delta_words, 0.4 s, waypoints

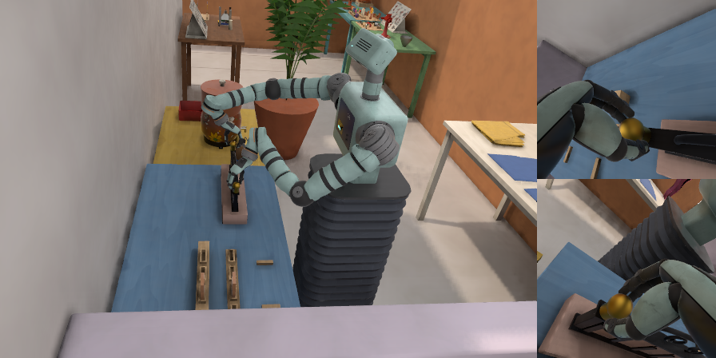R -75 939 1672, 0 100 -1, 99 0 -16, 33, tips 13 17 105, 18 62 105, 3 62 106. L -42 937 1355, 0 100 2, 64 -1 77, 34, tips 12 -16 105, 18 -62 106, 3 -62 105. Base. Camera 1113, 5 55 83, 100 -9 0

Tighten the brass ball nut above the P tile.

R right 1 away 1 ccw 4 open 1t500499500i500501500m500500500 L right 2 down 2 tipnear 1 ccw 4 open 1t500499500i500499500m500501500 B500499500
